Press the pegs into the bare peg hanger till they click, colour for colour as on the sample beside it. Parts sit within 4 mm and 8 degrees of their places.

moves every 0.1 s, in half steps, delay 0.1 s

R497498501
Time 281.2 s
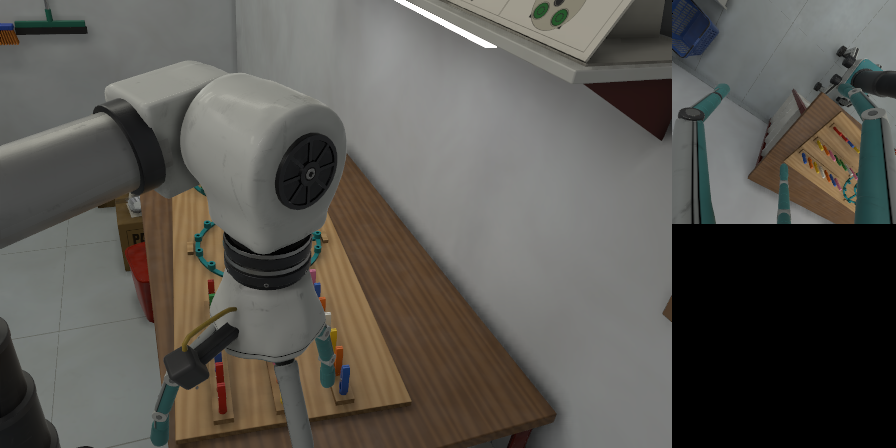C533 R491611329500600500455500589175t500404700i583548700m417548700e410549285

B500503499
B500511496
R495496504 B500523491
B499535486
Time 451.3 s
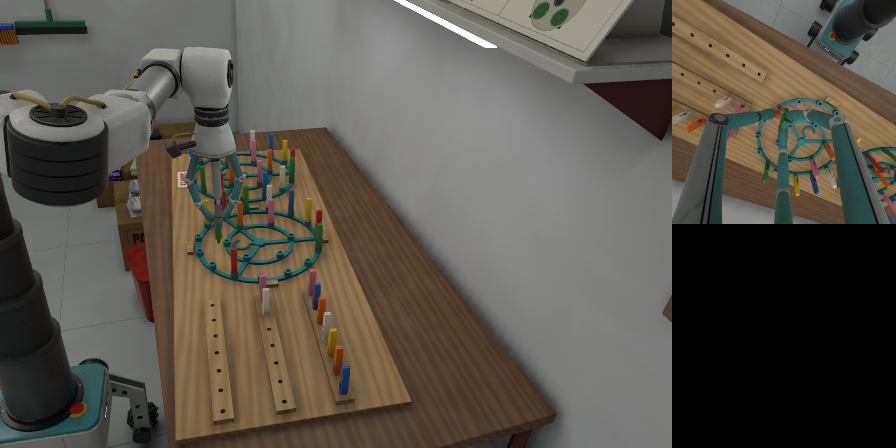C533 R449651484500600500475500597016t500479700i510504699m490504699e424575396

R474502529
R483502518
R489502510
hold
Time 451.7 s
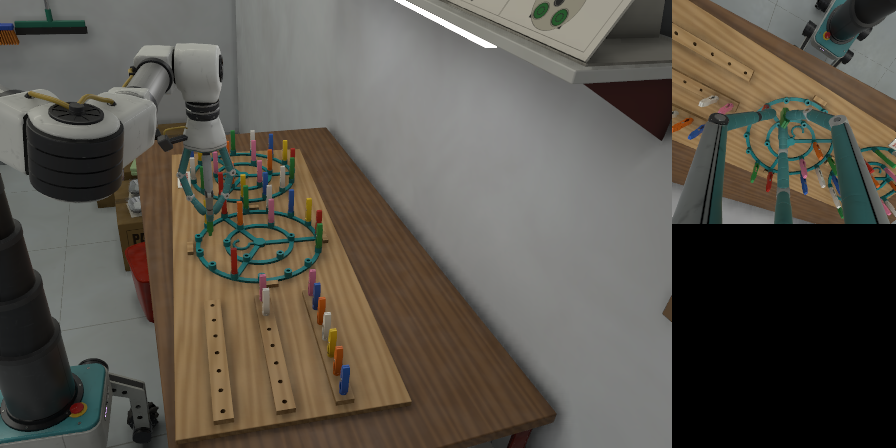C533 R444651489500600500475500597016t500479700i510504699m490504699e426576400

hold
hold
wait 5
R497528505498502496500
R498558508494502494500
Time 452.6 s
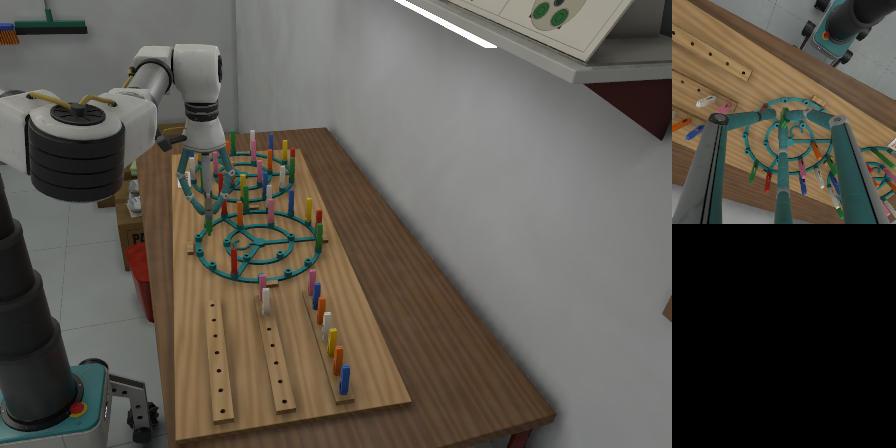C533 R444652490500600500475500597016t500479700i510504699m490504699e427577400

R496582507
R499586506
R496572502
R496554502
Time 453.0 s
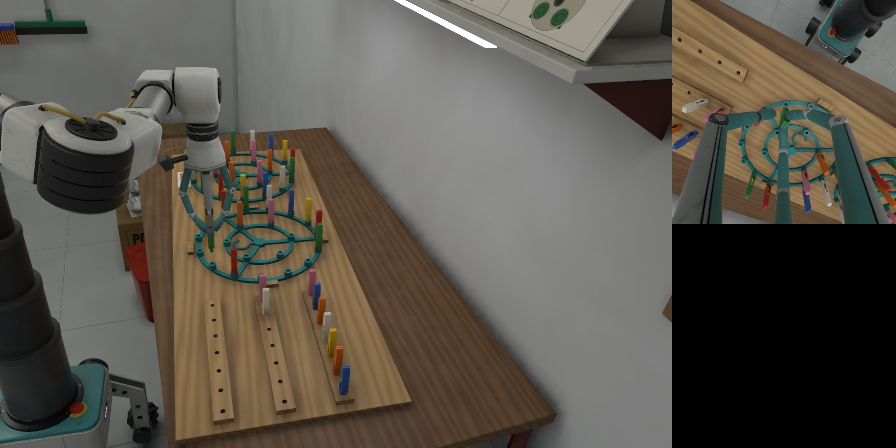C533 R444664491502600497476503597016t500479700i510504699m490504699e427582403

R497538501e497512498
R496528502
R497522501
R497516501
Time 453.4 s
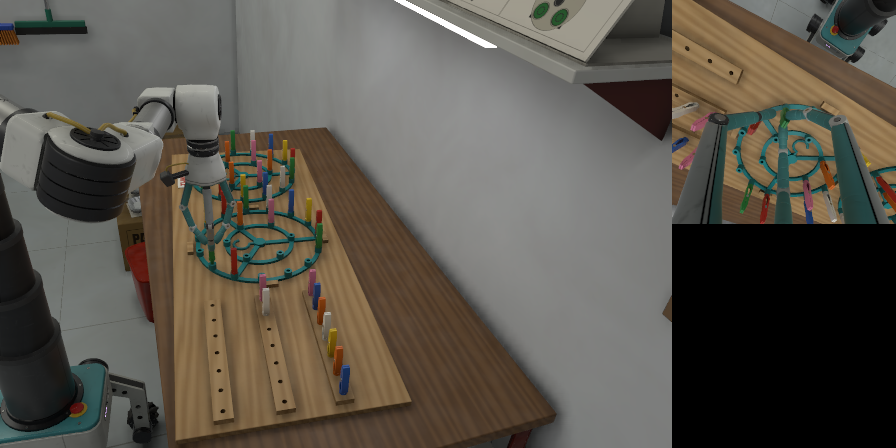C533 R444671490502600497476503597016t500479700i510504699m490504699e426586403

hold
hold
hold
hold
hold
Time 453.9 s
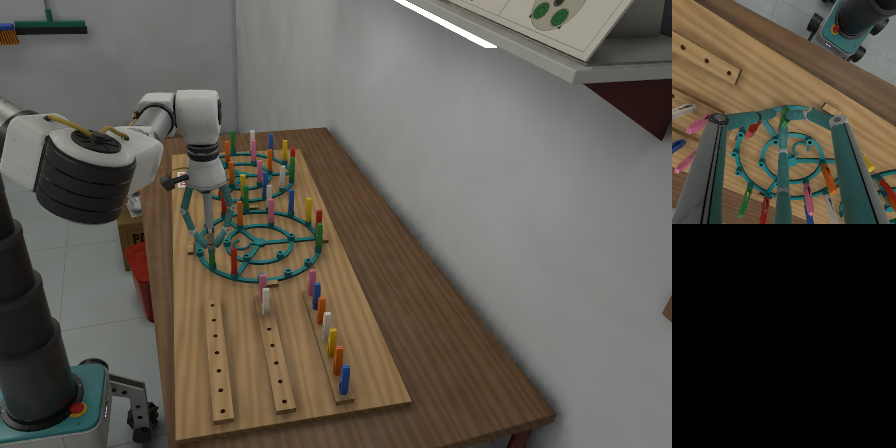C533 R444673490502600498476503597016t500479700i511504699m489504699e426586403

Ri497500499m503500499
Ri500500501m500500501
Rt500499500i501500500m499500500
Rt500498500i501501500m499501500
Rt500497500i502501499m498501499
R499494502t500497500i502502500m498502500
R497484501t500499500i503502500m497502500
R498472503t500502500i504504501m496504501
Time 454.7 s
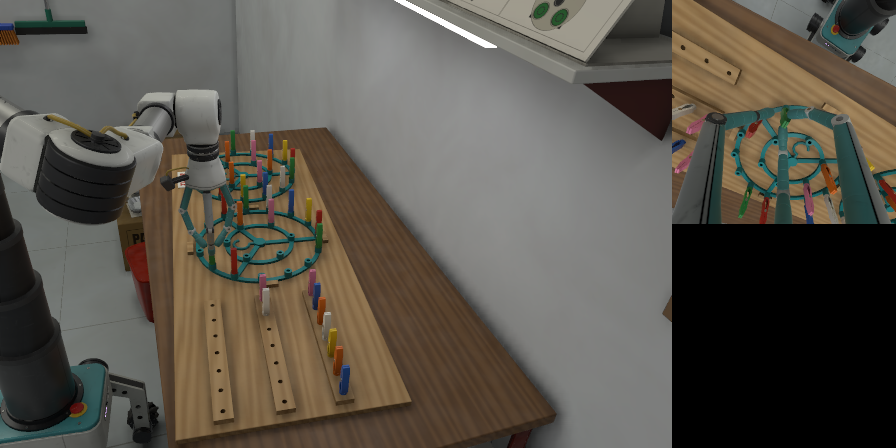C533 R444673490502600497476503597022t500476700i513505699m486506699e426586403

R497464505t500503500
R497462505i503503500
R497472505m499501500
Rt500501500
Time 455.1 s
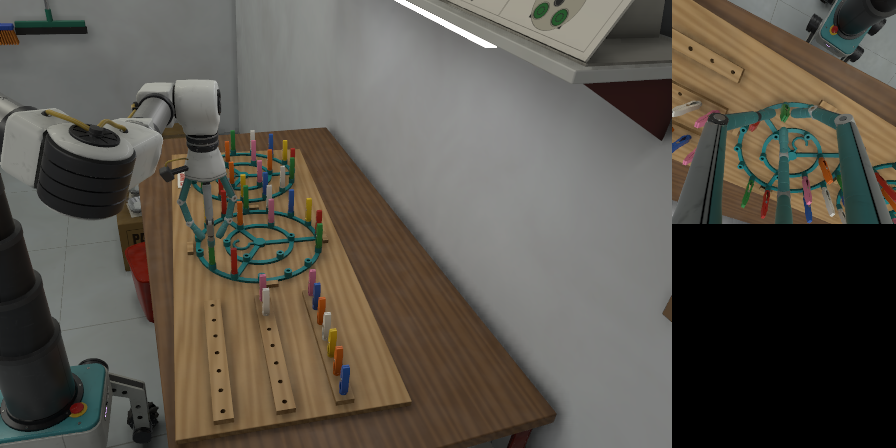C533 R444668491502600498476503597027t500479700i517509699m483509700e427584403

hold
hold
hold
Rt500504501i496499501m505498501
Rt500505501i495498501m506497500
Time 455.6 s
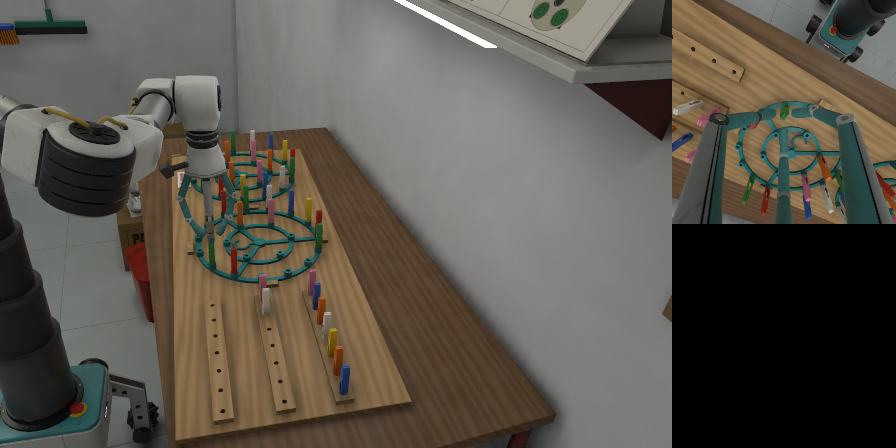C533 R444666491502600498476503597027t500480700i518509699m483510700e427584403

Rt500506500i495498500m506497499
Rt500507499i493496499m507496498
Rt500508499i493496499m507496499
Rt500507499i494496499m506496499
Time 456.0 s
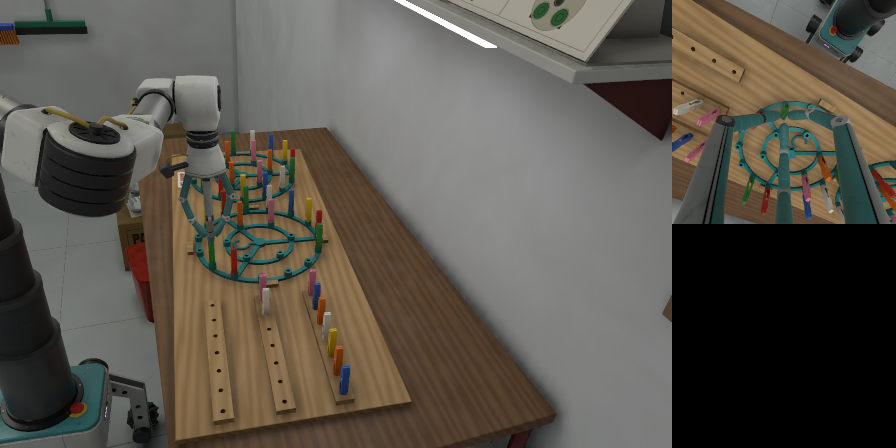C533 R444666491502600498476503597010t500488700i511506699m491505699e427584403

Rt500506499i494496499m505497499
hold
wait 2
R497502501
R497508501
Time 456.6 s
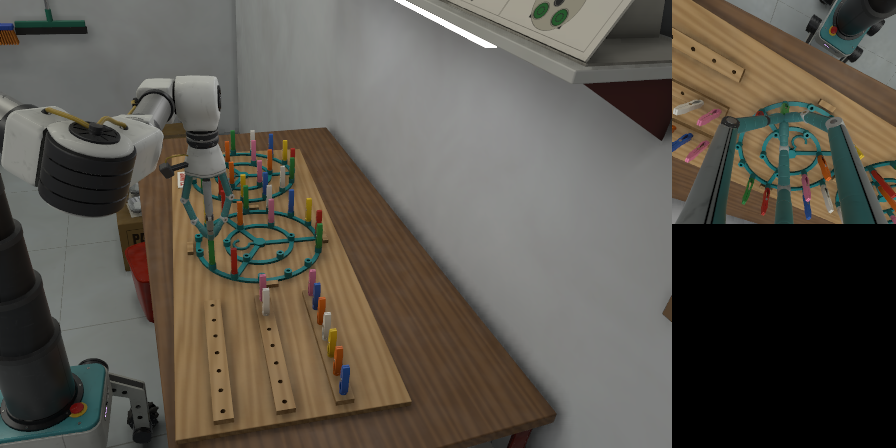C533 R444666491502600498476503597000t500494699i506503699m495503699e427584403

R497520501
R497528501
R497532501i497499499
R496538500i498500500
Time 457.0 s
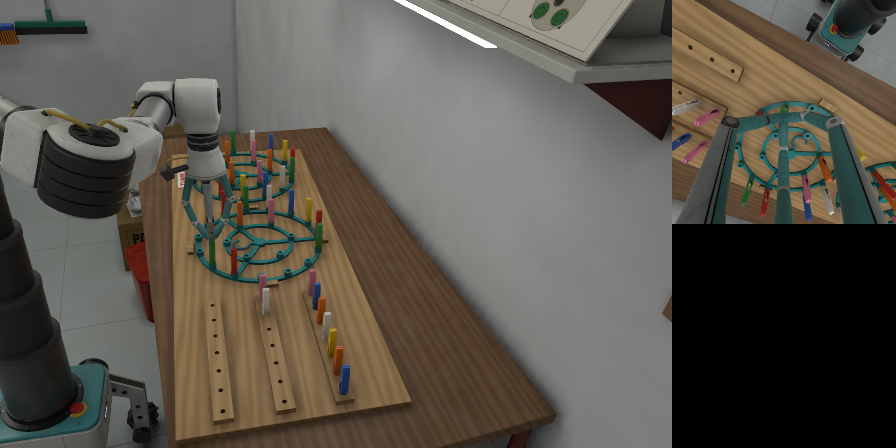C533 R444668491503600498476503597000t500493700i505502697m494502698e427585404

R495538497m502500500
Rt500506498
Rt500509497
Rt500509497
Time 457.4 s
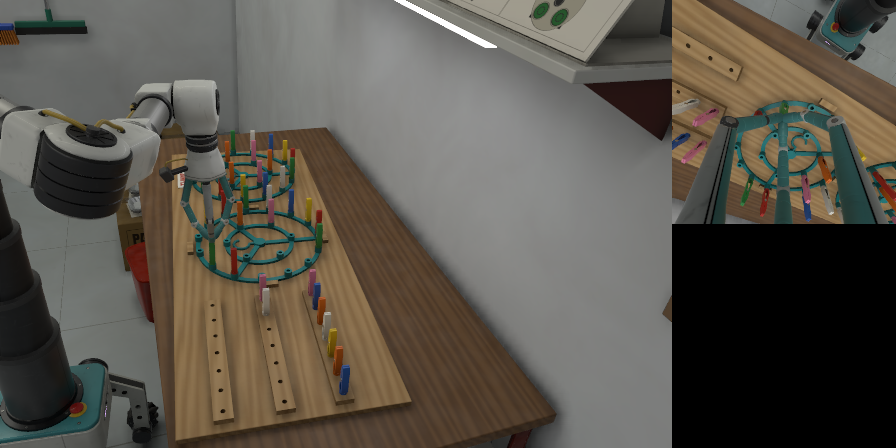C533 R444668492504600498476503597000t500493699i505501696m495501696e427585404

Rt500509497i499500501
hold
R495530497t500502500
R495504497t500501500i499500501m500500501
R499478495t500499500i500500501
R515464479t500499500i501501500m499501500
